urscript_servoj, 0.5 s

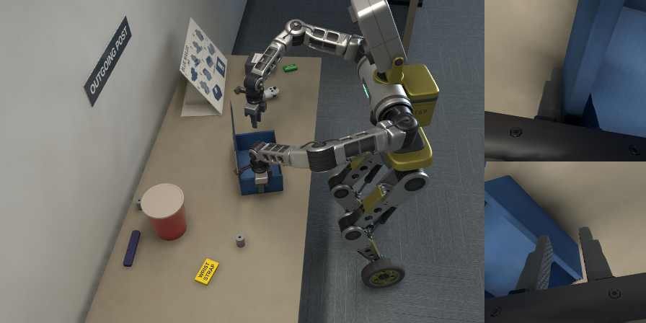R joints 101 29 -111 83 -78 76 -101, 509 -146 121, 0 0 -100, -48 -88 0, 31. L joints 95 21 -122 73 -76 62 -132, 525 133 29, 1 0 -100, 0 -100 0, 9. Torso joints 375. Base. Camera 572 1340 1501, 1 -68 -73, -99 8 -8
servoj([1.7702, 0.5066, -1.9379, 1.4446, -1.3575, 1.3296, -1.7646]) # right
rq_move(184) # right
servoj([1.6635, 0.3616, -2.1288, 1.2819, -1.3250, 1.0904, -2.3067]) # left
rq_move(235) # left
set_torso([0.375])
set_base([0.000, 0.000, 0.0000])

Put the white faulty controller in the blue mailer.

servoj([1.8363, 0.6648, -2.0280, 1.5612, -1.3526, 1.2857, -0.9888]) # right
rq_move(95) # right
servoj([1.6573, 0.3573, -2.1270, 1.2699, -1.3171, 1.0982, -2.3164]) # left
rq_move(255) # left
set_base([0.000, 0.000, -0.0001])
